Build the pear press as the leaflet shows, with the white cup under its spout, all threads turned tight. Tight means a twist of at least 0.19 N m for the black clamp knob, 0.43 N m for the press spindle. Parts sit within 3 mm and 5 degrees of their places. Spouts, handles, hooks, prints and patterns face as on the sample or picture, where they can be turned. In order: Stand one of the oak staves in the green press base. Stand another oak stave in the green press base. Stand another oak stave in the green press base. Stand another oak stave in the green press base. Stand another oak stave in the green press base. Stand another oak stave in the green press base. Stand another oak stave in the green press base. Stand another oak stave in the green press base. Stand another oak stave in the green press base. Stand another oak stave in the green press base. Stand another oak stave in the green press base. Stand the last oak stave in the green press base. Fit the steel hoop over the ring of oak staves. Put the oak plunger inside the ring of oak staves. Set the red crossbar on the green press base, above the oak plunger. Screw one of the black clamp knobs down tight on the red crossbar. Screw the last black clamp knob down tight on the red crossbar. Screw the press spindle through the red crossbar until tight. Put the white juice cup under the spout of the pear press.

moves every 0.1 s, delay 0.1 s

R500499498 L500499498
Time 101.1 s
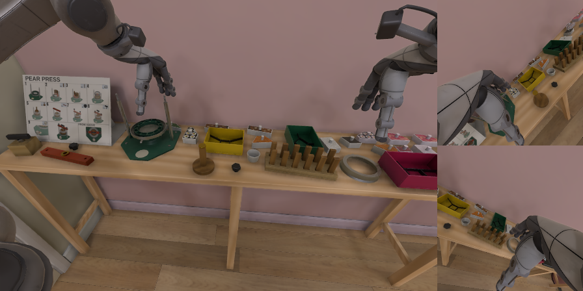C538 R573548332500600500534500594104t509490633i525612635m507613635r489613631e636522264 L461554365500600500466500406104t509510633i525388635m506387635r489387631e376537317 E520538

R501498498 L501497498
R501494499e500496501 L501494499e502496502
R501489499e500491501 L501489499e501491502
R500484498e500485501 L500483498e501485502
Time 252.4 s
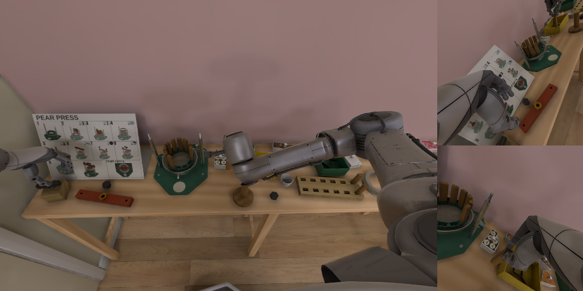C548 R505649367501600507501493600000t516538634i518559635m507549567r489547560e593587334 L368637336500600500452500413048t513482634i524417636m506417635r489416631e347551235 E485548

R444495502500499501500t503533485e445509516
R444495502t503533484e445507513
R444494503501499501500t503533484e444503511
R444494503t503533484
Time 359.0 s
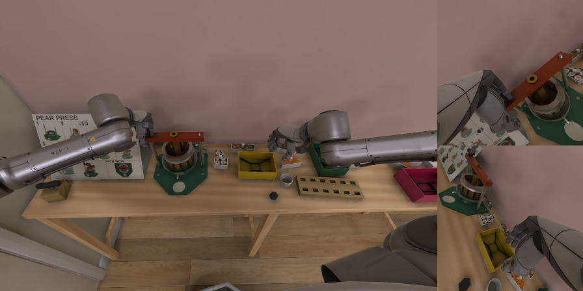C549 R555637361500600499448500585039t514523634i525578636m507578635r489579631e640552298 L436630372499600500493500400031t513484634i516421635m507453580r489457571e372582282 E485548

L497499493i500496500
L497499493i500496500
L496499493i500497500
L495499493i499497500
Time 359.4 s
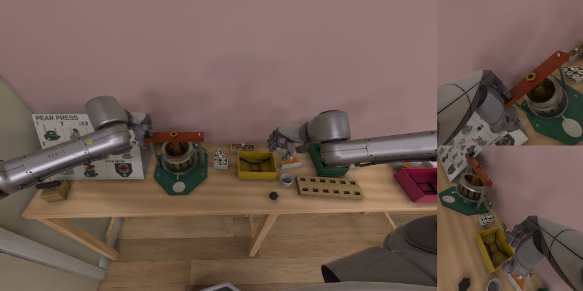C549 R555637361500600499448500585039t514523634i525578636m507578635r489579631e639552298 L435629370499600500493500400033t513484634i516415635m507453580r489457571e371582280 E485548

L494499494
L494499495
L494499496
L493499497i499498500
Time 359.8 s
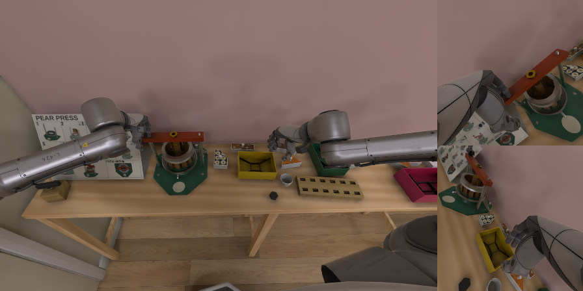C548 R555637361500600499448500585039t514523634i525578636m507578635r489579631e639552299 L434629368499600500493500400034t513484634i516415635m507453580r489457571e369582278 E485548

L493500498
L492500498
L492500499i499497500e497496499
L493500500i499496500
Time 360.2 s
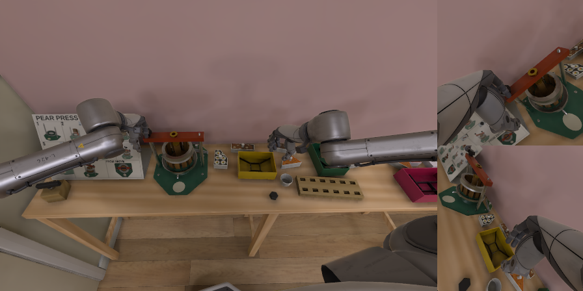C548 R555637362500600499448500585039t514523634i525578636m507578635r489579631e639552299 L431629368499600500493500400034t513484634i516415635m507453580r489457571e368581277 E485548

L493500501
L493500502
L493500503i500495500
L495499503i500494500
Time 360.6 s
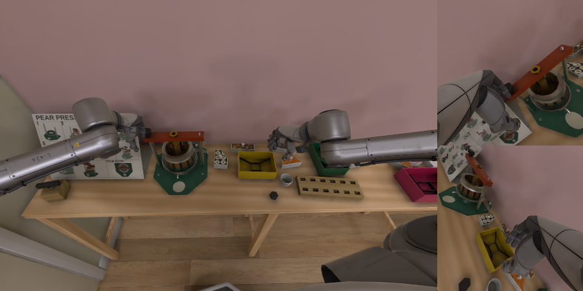C548 R555637362500600499448500585039t514523634i525578636m507578635r489579631e640552299 L429629369499600500493500400033t513484634i516416635m507453580r489457571e367580276 E485548

L496499504
L497500505i500493500
L497500505
L499500505i500492500
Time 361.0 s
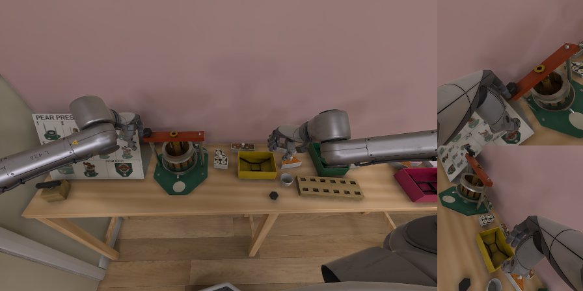C548 R555637362500600499448500585039t514523634i525578636m507578635r489579631e640552299 L427629370499600500493500400033t513484634i516416635m507453580r489457571e367580277 E485548

L500500505
L501499506
L502499506i501495500
L502499506
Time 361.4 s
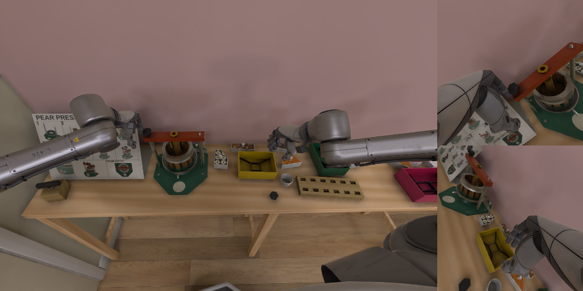C548 R555637361500600499448500585039t514523634i525578636m507578635r489579631e640552299 L426629373499600500494500400035t513484634i515412635m507453580r489457571e368579278 E485548

L504499505
L505499505i502497501
L505499504i502498501
L506499504
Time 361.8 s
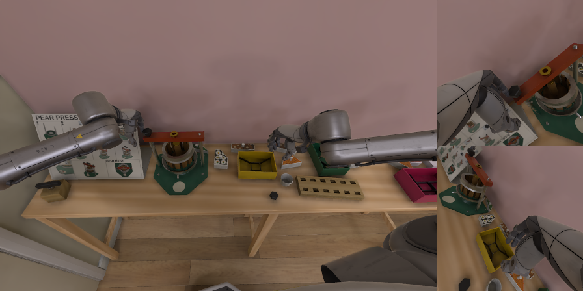C548 R555637361500600499448500585039t514523634i525578636m507578635r489579631e640552299 L427629375499600500494500400036t513484634i516411636m507453580r489457571e370579280 E485548

L507499503i502499500
L509499503i502499500
L509499503i502499500
L511499502
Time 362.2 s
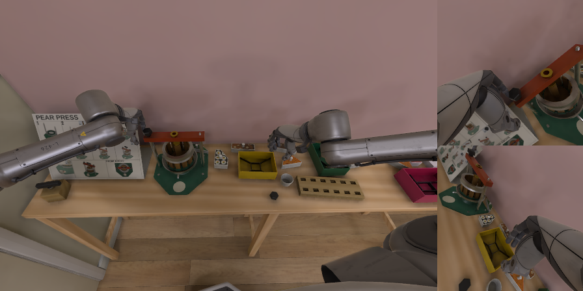C548 R555637361500600499448501585039t514523634i525578636m507578635r489579631e640552299 L428629376499600500494500400035t513484634i515413636m507453580r489457571e371580281 E485548

L512499501i503499500
L512499499i503500500
L499498498500501500500
Li504502500
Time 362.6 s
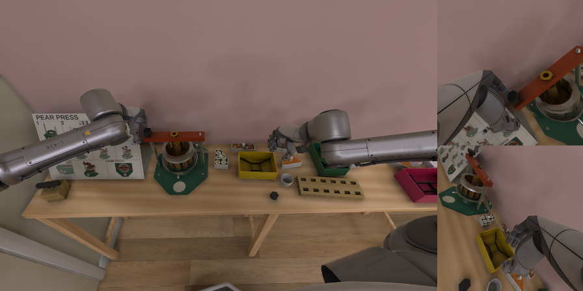C549 R556637361500600499448501585039t514523634i525578636m507578635r489579631e641552298 L430629377499600500495500400036t513484634i514411635m507453580r489457571e372580282 E485548

Li504503500
Li502504500
hold
Li501505500
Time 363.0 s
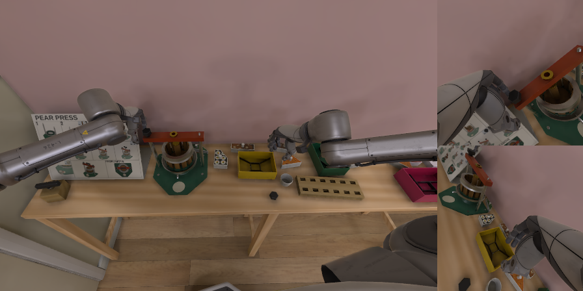C549 R555637361500600499448500585039t514523634i525578636m507578635r489579631e640552298 L428629377498600499495499400036t513484634i517411635m507453580r489457571e371580281 E485548

L503499500t500499500i499500500
L503499504500502500500t500498500
L506499508t500498500
L511500510t500498500
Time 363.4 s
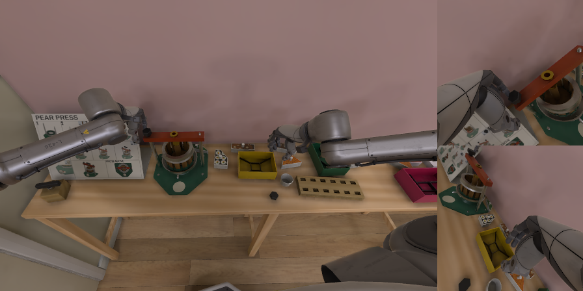C549 R555637361500600499448500585039t514523634i525578636m507578635r489579631e640552298 L428629378499600499494499400035t513483634i516411635m507453580r489457571e372580282 E485548

L513501509t500498500
Lt500498500
Lt500498500
L499499498501500499500t500498500
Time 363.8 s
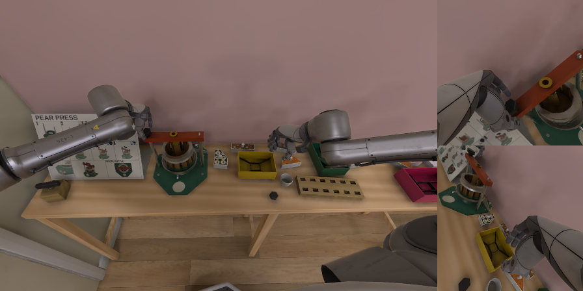C549 R555637361500600499448500585039t514523634i525578636m507578635r489579631e639552298 L432630382498600499493499400033t513481634i516411635m507453580r489457571e375580286 E485548

hold
Lt501498500
hold
Lt501498500
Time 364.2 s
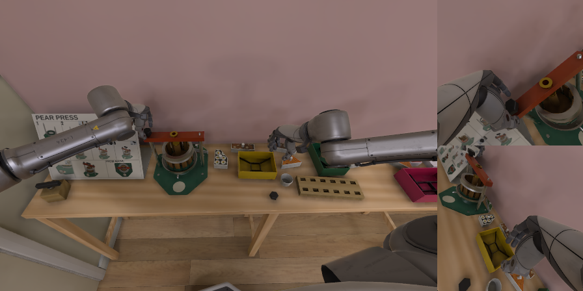C549 R555637361500600499448500585039t514523634i525578636m507578635r489579631e640552298 L432630382499600500493500400030t514478634i516411635m507453580r489457571e376581286 E485548

Lt501498500
hold
Lt501498500
hold
L499499498500503500500t501498500
L499499499500512500500t500498500
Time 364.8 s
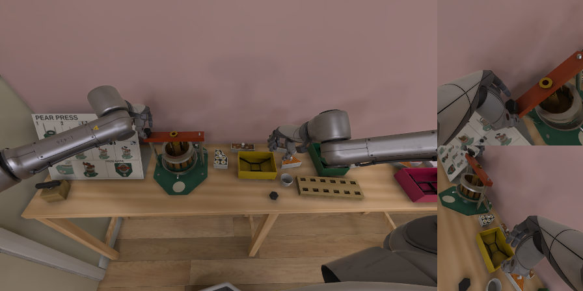C549 R555637361500600499448500585039t514523634i525578636m507578635r489579631e640552298 L432630382499600500492500400027t514475634i516411635m507453580r489457571e375581285 E485548

L499499499500521500500t500498500
L499499499500524500500t500498500
L499499499500525500500
L499499498500525500500t501498500
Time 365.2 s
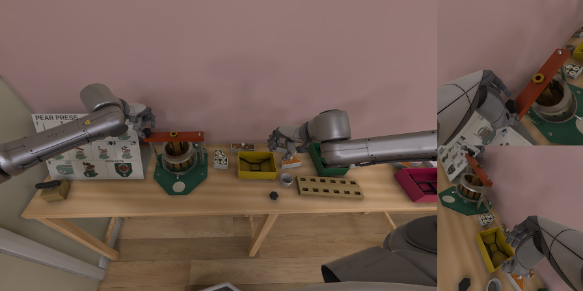C549 R555637361500600499448500585039t514523634i525578636m507578635r489579631e640552298 L432630382499600500465499406025t515473634i516411635m507453580r489457571e373577285 E485548

L499499498500524499500t499500500i500502500
L499498499500524499500t501488497i501514499m500500498r500499498
L499498500500524500500t502474492i502529495m500500496r500500497
L498498500500525500500t504461484i504539488r500500497
